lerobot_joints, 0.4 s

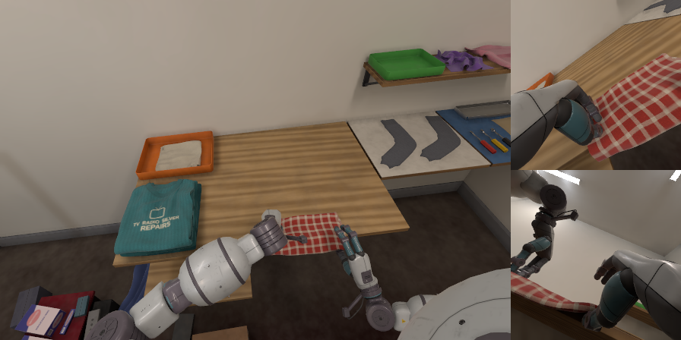R joints 55 51 -72 120 -95 -70 119, 619 -114 814, 98 18 -8, 8 2 100, 80, tips 21 8 153, 30 109 155, 6 108 154. L joints 88 47 -65 125 33 -81 63, 687 106 801, 6 -1 -100, -99 11 -6, 5, tips 22 -46 152, 30 -71 154, 6 -71 154. Torso joints 334. Base. Camera 180 196 1660, 71 -6 -71, -15 -99 -6
{"right_j1.pos": 54.8, "right_j2.pos": 51.4, "right_j3.pos": -72.0, "right_j4.pos": 120.2, "right_j5.pos": -95.3, "right_j6.pos": -70.2, "right_j7.pos": 118.6, "right_grip.pos": 67, "right_thumb_x.pos": 21.5, "right_thumb_y.pos": 7.7, "right_thumb_z.pos": 153.3, "right_index_x.pos": 30.1, "right_index_y.pos": 108.8, "right_index_z.pos": 155.0, "right_middle_x.pos": 5.8, "right_middle_y.pos": 107.6, "right_middle_z.pos": 154.4, "left_j1.pos": 87.9, "left_j2.pos": 47.4, "left_j3.pos": -65.4, "left_j4.pos": 124.7, "left_j5.pos": 32.8, "left_j6.pos": -81.3, "left_j7.pos": 63.1, "left_grip.pos": 5, "left_thumb_x.pos": 21.8, "left_thumb_y.pos": -45.5, "left_thumb_z.pos": 152.3, "left_index_x.pos": 30.0, "left_index_y.pos": -71.5, "left_index_z.pos": 154.0, "left_middle_x.pos": 5.5, "left_middle_y.pos": -71.3, "left_middle_z.pos": 153.7, "t1.pos": 334.2, "forward.pos": 0.0, "left.pos": 0.0, "turn_left.pos": 0.0}

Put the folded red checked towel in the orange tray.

{"right_j1.pos": 54.6, "right_j2.pos": 51.2, "right_j3.pos": -72.0, "right_j4.pos": 119.7, "right_j5.pos": -95.6, "right_j6.pos": -70.4, "right_j7.pos": 118.9, "right_grip.pos": 57, "right_thumb_x.pos": 21.8, "right_thumb_y.pos": 14.3, "right_thumb_z.pos": 153.3, "right_index_x.pos": 30.1, "right_index_y.pos": 103.9, "right_index_z.pos": 154.9, "right_middle_x.pos": 5.8, "right_middle_y.pos": 99.7, "right_middle_z.pos": 154.4, "left_j1.pos": 87.9, "left_j2.pos": 47.4, "left_j3.pos": -65.5, "left_j4.pos": 124.7, "left_j5.pos": 32.7, "left_j6.pos": -81.2, "left_j7.pos": 63.1, "left_grip.pos": 7, "left_thumb_x.pos": 21.7, "left_thumb_y.pos": -43.1, "left_thumb_z.pos": 153.0, "left_index_x.pos": 30.0, "left_index_y.pos": -71.1, "left_index_z.pos": 154.4, "left_middle_x.pos": 5.5, "left_middle_y.pos": -71.6, "left_middle_z.pos": 153.9, "t1.pos": 334.2, "forward.pos": 0.0, "left.pos": -0.2, "turn_left.pos": 0.0}
